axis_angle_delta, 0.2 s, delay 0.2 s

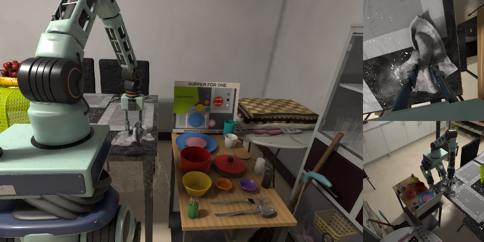R 421 -136 779, -1 1 -100, -1 -100 -1, 37. Base. Camera -494 -247 1248, 91 -12 -41, -10 -99 6

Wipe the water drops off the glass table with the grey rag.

position: -0.1 0.0 -0.1; rotation: -0.80 -0.60 0.01 0.5; gripper: 1.9
base: 0.0 0.0 0.0
